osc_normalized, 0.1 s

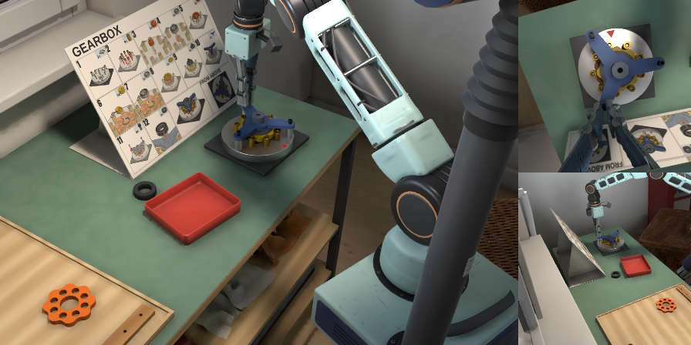R 652 -129 88, 0 1 -100, -36 93 1, 8. Base. Camera -346 660 903, 59 -50 -63, -62 -78 4

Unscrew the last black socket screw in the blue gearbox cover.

[0.000, 0.000, 0.000, -0.004, -0.005, 0.298, 1.00, 0.000, 0.000, 0.000]
